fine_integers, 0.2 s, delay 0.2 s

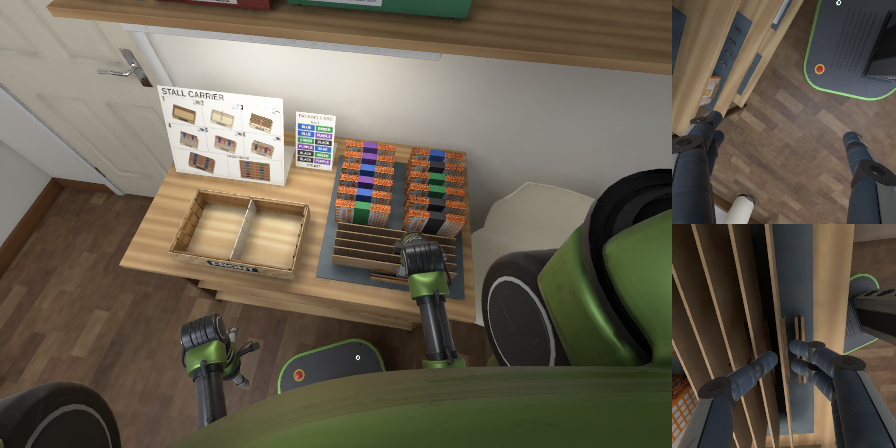R 326 -284 87, -1 0 -100, -91 41 0, 14, tips 0 -16 145, 12 15 147, -12 15 147. L 223 236 -14, 17 2 -98, -98 -10 -17, 126, tips 0 75 145, 12 -74 147, -12 -74 147. Base. Head -15 62. Camera 93 -17 904, 45 -12 -88, -26 -97 0
32623,-28362,8676,17041,-26334,-24,1357,0,-1584,14501,1152,1494,14692,-1151,1473,14688,22312,23607,-1368,-22299,20164,-1744,12610,0,7518,14543,1151,-7407,14654,-1151,-7407,14654,0,0,0,-2631,10852

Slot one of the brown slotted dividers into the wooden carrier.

32640,-28372,7753,17053,-26355,-11,1366,0,-1591,14498,1151,1516,14701,-1151,1462,14693,22279,23587,-1356,-22299,20163,-1752,12610,0,7519,14542,1152,-7410,14652,-1151,-7410,14652,10,9,0,-2629,10851
